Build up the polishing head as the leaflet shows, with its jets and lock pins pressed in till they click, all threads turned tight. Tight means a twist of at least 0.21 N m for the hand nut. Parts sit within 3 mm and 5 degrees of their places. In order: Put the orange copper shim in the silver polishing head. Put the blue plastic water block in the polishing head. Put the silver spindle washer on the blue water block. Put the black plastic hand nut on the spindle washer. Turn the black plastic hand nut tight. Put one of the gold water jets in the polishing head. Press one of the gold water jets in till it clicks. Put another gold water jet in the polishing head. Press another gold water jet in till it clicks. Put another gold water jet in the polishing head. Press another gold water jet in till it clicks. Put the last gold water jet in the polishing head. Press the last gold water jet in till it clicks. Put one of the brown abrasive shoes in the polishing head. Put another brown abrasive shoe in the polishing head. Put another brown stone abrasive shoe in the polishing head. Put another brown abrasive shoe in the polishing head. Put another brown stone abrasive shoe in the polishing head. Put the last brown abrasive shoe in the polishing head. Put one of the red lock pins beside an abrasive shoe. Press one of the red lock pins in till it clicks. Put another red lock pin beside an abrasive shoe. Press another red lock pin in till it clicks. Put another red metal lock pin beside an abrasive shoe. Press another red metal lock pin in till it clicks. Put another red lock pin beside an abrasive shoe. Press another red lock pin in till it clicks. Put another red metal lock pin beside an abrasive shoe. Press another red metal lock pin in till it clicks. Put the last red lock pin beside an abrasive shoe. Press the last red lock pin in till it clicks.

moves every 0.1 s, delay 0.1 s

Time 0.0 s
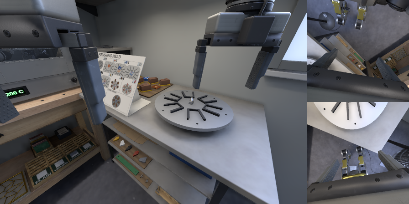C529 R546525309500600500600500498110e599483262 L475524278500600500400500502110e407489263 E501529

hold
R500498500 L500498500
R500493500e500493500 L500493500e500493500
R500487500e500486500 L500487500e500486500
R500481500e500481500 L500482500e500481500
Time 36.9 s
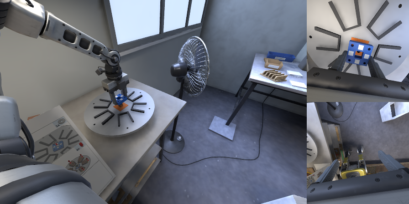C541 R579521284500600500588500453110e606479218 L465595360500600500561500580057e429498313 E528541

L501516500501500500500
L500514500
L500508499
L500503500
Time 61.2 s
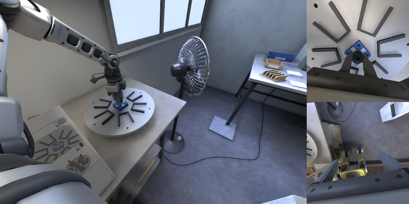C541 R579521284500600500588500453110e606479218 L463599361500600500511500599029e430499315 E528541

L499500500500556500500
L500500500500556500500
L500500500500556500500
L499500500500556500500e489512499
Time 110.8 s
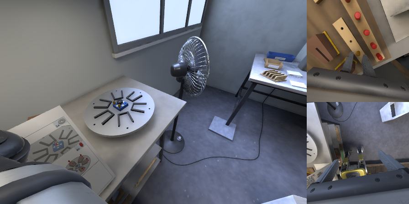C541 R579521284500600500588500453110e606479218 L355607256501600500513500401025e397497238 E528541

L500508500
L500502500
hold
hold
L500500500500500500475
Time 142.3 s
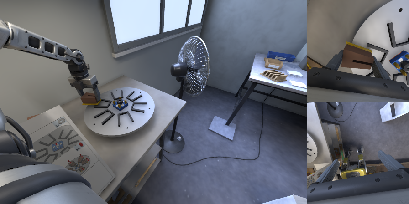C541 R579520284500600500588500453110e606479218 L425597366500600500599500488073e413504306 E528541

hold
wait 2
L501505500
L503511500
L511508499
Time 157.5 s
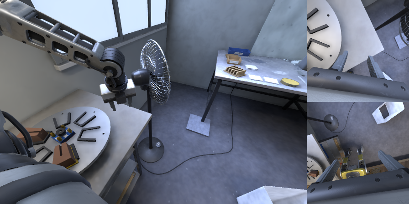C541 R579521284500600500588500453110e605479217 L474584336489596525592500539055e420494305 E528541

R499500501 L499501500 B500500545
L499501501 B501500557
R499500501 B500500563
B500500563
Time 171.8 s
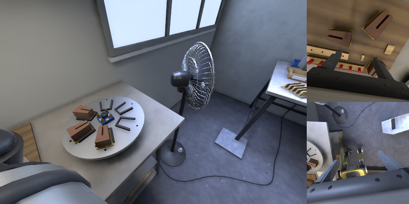C541 R579521284500600500588500453110e606479218 L342596276501600500569499572086e392507237 E528541

L471518488
L485512495
L494504499
hold
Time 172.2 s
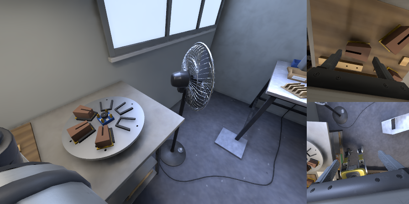C541 R579521284500600500588500453110e606479218 L329602270501600500569499572086e388519240 E528541

L500500500
hold
hold
L499509500
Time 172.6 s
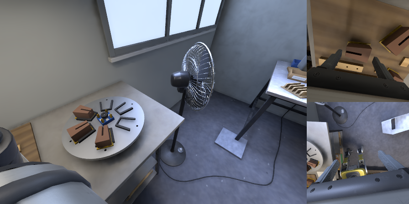C541 R579521284500600500588500453110e606479218 L328603270500600500569500572086e388519240 E528541

L499519500500501500500
L500522501
L500518500
L500511500
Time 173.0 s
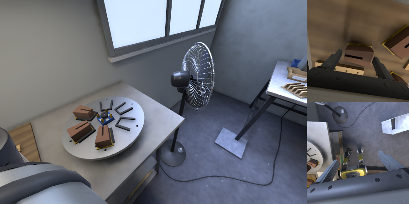C541 R579521284500600500588500453110e606479218 L328609270500600500570500572086e387523241 E528541

L500504500500500500460
L500500500500500500460
L500500500500500500460
L500500500500500500490
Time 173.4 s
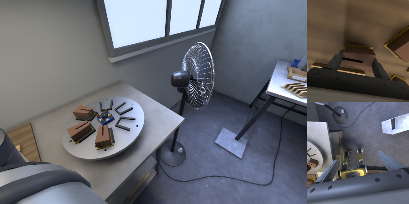C541 R579521284500600500588500453110e606479218 L328612270500600500570500572073e386525242 E528541

L500498500500500500490
L500488500500500500490
L502476502500499501500
L513465513500497500500
L525458526500494500500
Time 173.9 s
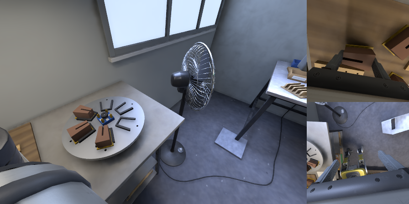C541 R579521284500600500588500453110e606479218 L329605271499600500569500572073e388517241 E528541

L535461537500490500500
L541468543500487500500e511465509
L543472546500487499500
L543474546500487499500
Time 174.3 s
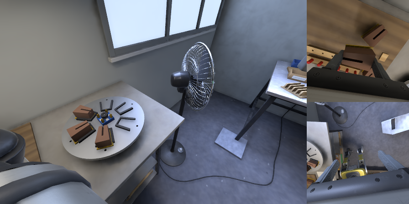C541 R579521284500600500588500453110e606479218 L345589288499600500557501582073e393501245 E528541

L544475546501487499500
L545477546501487500500
L545480547500487500500
L546484547500487499500e509487526
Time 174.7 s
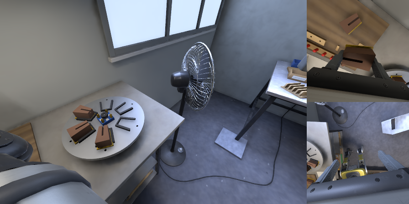C541 R579521284500600500588500453110e606479218 L364579308499600500540501592073e399490255 E528541

L548489547501487499500e508491527
L549493546501487500500e510493531
L550498546500486500500
L550502546500486500500
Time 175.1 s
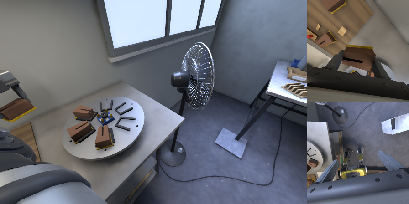C541 R579521284500600500588500453110e606479218 L382575326499600500524500597073e402487265 E528541

L550507545501487500500
L550511544501487499500
L550514543501487499500
L550517543501486500500
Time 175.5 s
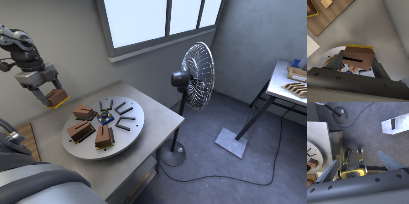C541 R579520284500600500588500453110e606479218 L404578346499600499504501600074e407488283 E528541

L550518543501486500500
L549518542501487500500
L544519538501487500500
L538519533501488500500
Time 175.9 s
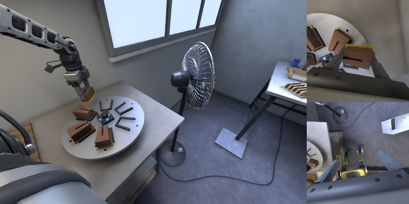C541 R579520284500600500588500453110e606479218 L429588366499600499481501598073e422496308 E528541

L528520524501493499500
L517519516
L507512508502499500500
L501503503
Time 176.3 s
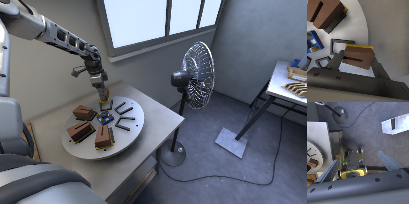C541 R579520284500600500588500453110e606479218 L440597375500600499472501596073e429502316 E528541

hold
hold
hold
hold
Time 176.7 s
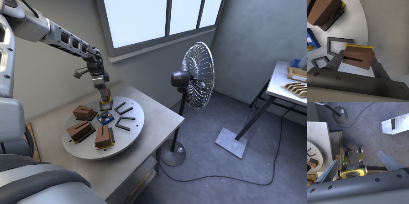C541 R579520284500600500588500453110e606479218 L440597375500600500471500596073e429502316 E528541

hold
L502505499500501500500
L504510497
L505508489
L506505480
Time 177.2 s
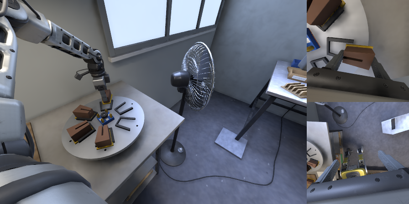C541 R579520284500600500588500453110e606479218 L441599374500600500473500596074e430502316 E528541

L506505476
L506505478
L505506481
L505506485
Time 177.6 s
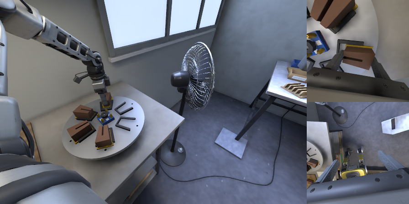C541 R579521284500600500588500453110e606479218 L443599367500600501472499596073e429498313 E528541

L504506490
hold
hold
L501506505
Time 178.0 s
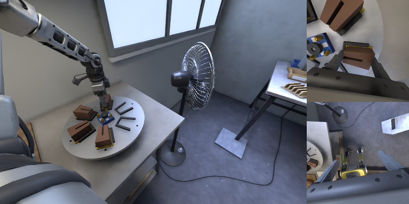C541 R579521284500600500588500453110e606479218 L443599364499600501472499596073e429496312 E528541

L499506512
L497505519
L496505522
L495505520
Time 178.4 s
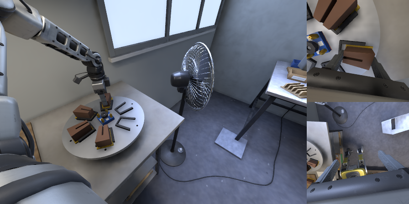C541 R579520284500600500588500453110e606479218 L442599368500600500472500596074e429499314 E528541

L495505516
L496506509
L498507501
L501507491
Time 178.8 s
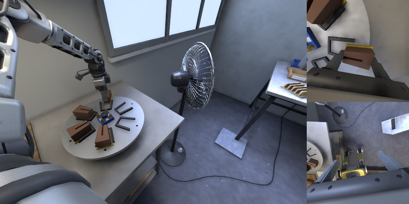C541 R579520284500600500588500453110e606479218 L441599375500600500472500596073e430503317 E528541

L504507482
L505507476
L506507476
L505507480
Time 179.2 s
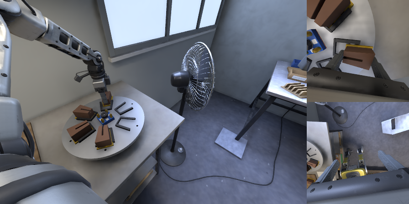C541 R579520284500600500588500453110e606479218 L442599369500600501472499596073e430499315 E528541

L505507485
L504507490
hold
hold
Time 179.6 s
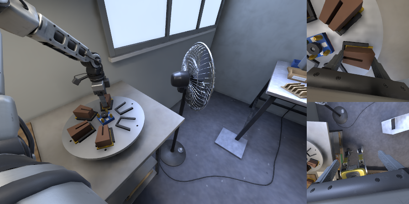C541 R579520284500600500588500453110e606479218 L443599364500600501472499596073e429496312 E528541

hold
L501507504
L499507512
L497507520
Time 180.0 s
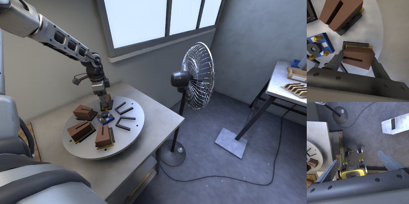C541 R579520284500600500588500453110e606479219 L443599365500600500472500596074e429496313 E528541

L495507522
L495507520
L495507516
L496507510
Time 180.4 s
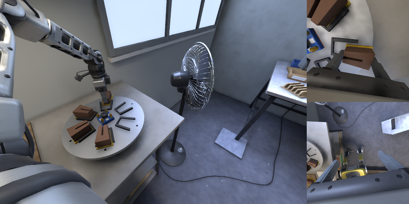C541 R579520284500600500588500453110e606479218 L441599374500600500472500596074e430502317 E528541

L498508502
L501508491
L503508482
L505508476e493491492
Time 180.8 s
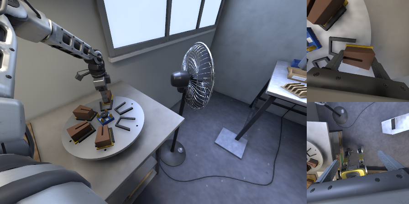C541 R579520284500600500588500453110e606479218 L441599373500600500473500596073e430502316 E528541

L506508476
L505508480
L505508485
L504508490
